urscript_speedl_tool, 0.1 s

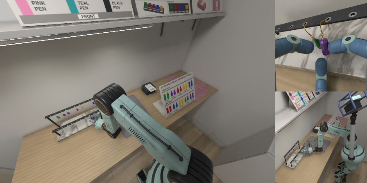R -365 682 384, -83 23 50, 45 82 37, 23, tips 0 -20 133, 17 10 133, -17 10 132. Base. Camera 739, 0 70 72, 100 0 0

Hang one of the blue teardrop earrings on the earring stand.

speedl(in_tool([0.009, -0.005, -0.060, -0.14, -0.04, -0.18]), a=5)
rq_move(213)
set_thumb([0.000, 0.000, 0.000])
set_index([0.000, 0.000, 0.000])
set_middle([0.000, 0.000, 0.000])
set_base([0.000, 0.000, 0.00])
